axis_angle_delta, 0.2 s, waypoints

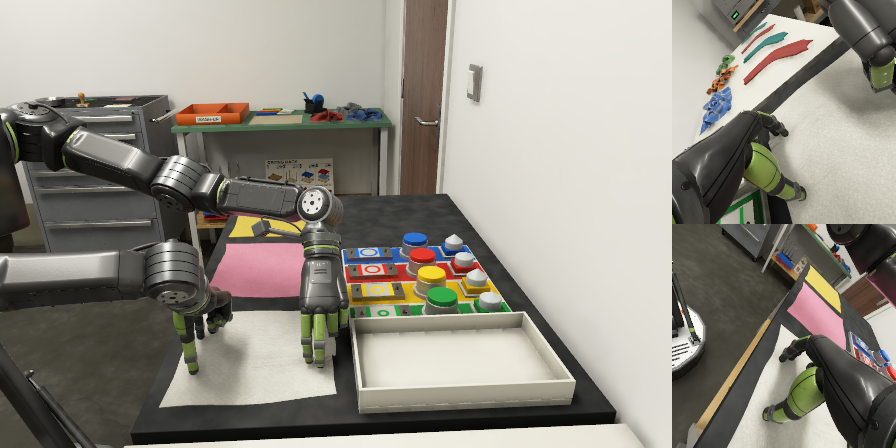R 503 133 14, 0 2 -100, -49 87 2, 78, tips 15 -4 124, 24 81 125, 6 96 125, -10 40 66, -22 39 60. L 666 224 14, 1 -2 -100, -49 87 -2, 83, tips 14 8 124, 24 -85 125, 6 -97 125, -10 -40 64, -21 -39 58. Base. Camera 1007 -333 494, -43 82 -38, 89 46 -2

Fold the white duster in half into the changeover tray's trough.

right position: 0.1 -0.2 -0.3; rotation: -0.96 -0.09 0.27 0.2; gripper: 6.6; thumb: 0.0 1.1 0.1; index: 0.0 -0.3 0.0; middle: 0.0 -0.5 0.0; ring: 0.0 0.0 -0.2; little: 0.1 0.0 -0.2
left position: 0.0 0.0 -0.5; rotation: -0.30 0.87 -0.40 0.2; gripper: 6.4; thumb: 0.1 -1.5 0.2; index: 0.0 0.5 0.0; middle: 0.0 0.5 0.1; ring: 0.0 0.0 -0.3; little: 0.1 0.0 -0.2
base: 0.0 0.0 0.0
